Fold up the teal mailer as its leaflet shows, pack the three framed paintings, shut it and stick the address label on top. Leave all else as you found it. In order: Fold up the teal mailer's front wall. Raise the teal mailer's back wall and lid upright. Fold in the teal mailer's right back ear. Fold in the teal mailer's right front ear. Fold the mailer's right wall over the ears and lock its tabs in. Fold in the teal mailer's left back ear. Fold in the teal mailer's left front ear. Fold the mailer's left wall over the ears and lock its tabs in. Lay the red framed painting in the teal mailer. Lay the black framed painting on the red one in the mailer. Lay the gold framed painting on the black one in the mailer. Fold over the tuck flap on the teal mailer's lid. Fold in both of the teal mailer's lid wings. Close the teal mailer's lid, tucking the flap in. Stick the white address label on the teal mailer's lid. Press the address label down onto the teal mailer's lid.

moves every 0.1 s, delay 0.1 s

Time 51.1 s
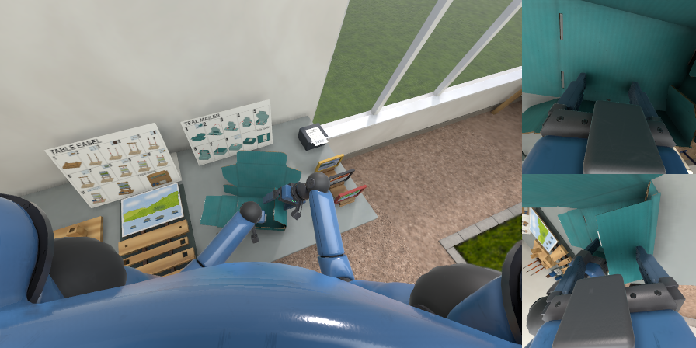C560 R520690327441581504580559495094e555652245 L494720321501598521600500493080e444652246

R551511498501500512500
R541519499500500510500
R529523500500500507500
R515516500
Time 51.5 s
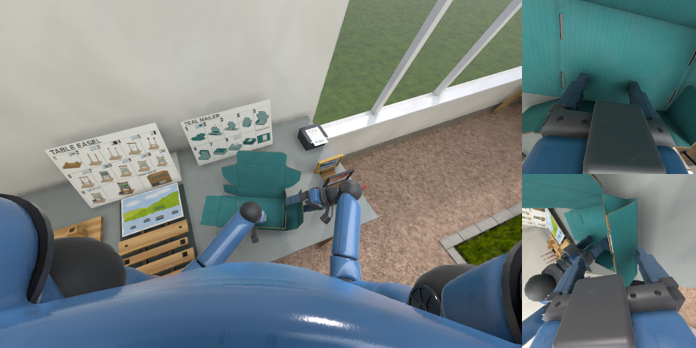C560 R537695326429570505570571495094e556652246 L493720321501598521600500493080e444652247

R505506500500500501500
hold
hold
R496500501500500501500
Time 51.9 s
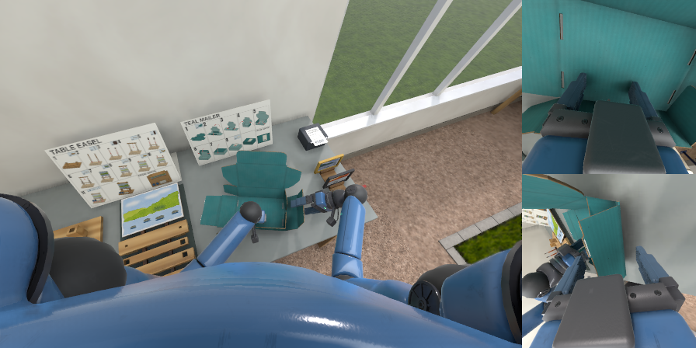C560 R541699325427568505568573496094e557652248 L493720321501598521600500493080e444652247

R491501502500500504500
R485507502500500506500
R482511502500500508500
R482502502501500511500
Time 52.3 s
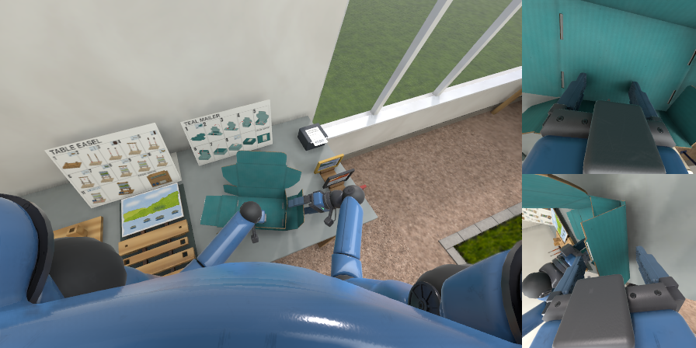C560 R537700326423564506564577496094e557652248 L493720321501598521600500493080e444652247

R485490502501500513500
R486487502501500514500
R486490502501500514500
R488494502501500513500
